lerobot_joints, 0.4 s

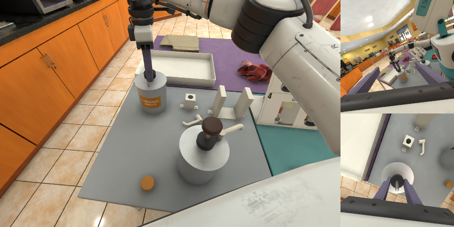R joints 103 6 -94 46 -79 97 139, 596 -80 185, 1 0 -100, -99 17 -1, 45. L joints 10 68 52 99 -35 93 -47, 318 361 467, 37 -92 -10, -89 -33 -31, 128. Torso joints 310. Base. Head -17 50. Camera 144 -23 475, 61 -19 -77, -30 -96 0
{"right_j1.pos": 103.0, "right_j2.pos": 6.4, "right_j3.pos": -94.2, "right_j4.pos": 46.1, "right_j5.pos": -78.9, "right_j6.pos": 96.5, "right_j7.pos": 139.4, "right_grip.pos": 35, "left_j1.pos": 9.7, "left_j2.pos": 67.8, "left_j3.pos": 52.2, "left_j4.pos": 98.9, "left_j5.pos": -35.5, "left_j6.pos": 92.9, "left_j7.pos": -47.1, "left_grip.pos": 100, "t1.pos": 310.5, "forward.pos": 0.0, "left.pos": 0.0, "turn_left.pos": 0.0, "pan.pos": -17.3, "tilt.pos": 49.9}

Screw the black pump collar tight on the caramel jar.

{"right_j1.pos": 103.1, "right_j2.pos": 6.4, "right_j3.pos": -94.2, "right_j4.pos": 45.7, "right_j5.pos": -78.8, "right_j6.pos": 96.8, "right_j7.pos": 139.2, "right_grip.pos": 47, "left_j1.pos": 9.7, "left_j2.pos": 67.8, "left_j3.pos": 52.2, "left_j4.pos": 98.9, "left_j5.pos": -35.5, "left_j6.pos": 93.0, "left_j7.pos": -47.1, "left_grip.pos": 100, "t1.pos": 310.8, "forward.pos": -0.2, "left.pos": 0.0, "turn_left.pos": 0.0, "pan.pos": -17.1, "tilt.pos": 49.8}
